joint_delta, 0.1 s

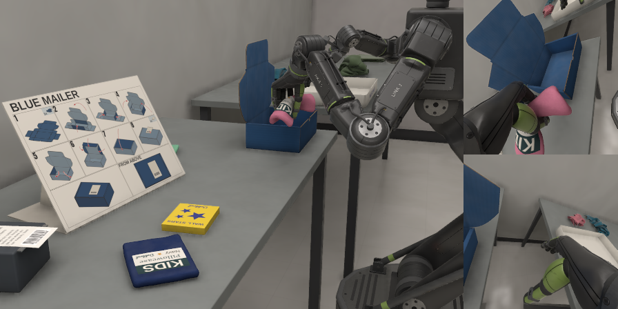R joints 39 66 -38 136 41 -94 87, 419 -283 138, 11 15 -98, 86 -52 2, 96, tips 15 -12 123, 21 105 124, 4 106 125, -12 107 122, -28 104 102. L joints 24 44 -8 130 66 -95 -2, 393 213 142, 1 2 -100, -70 71 0, 2, tips 15 -30 125, 21 -47 125, 4 -46 125, -13 -48 122, -28 -49 110. Torso joints 374. Base. Camera 55 1624 466, 33 -90 -30, -94 -34 -1

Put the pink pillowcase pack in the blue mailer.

R501500501500502499500500t500501501i500500500m500500500r500500500 L542462438506513486476498t500498500i500502499m500500499r500500500l501500500 T499 B500500500
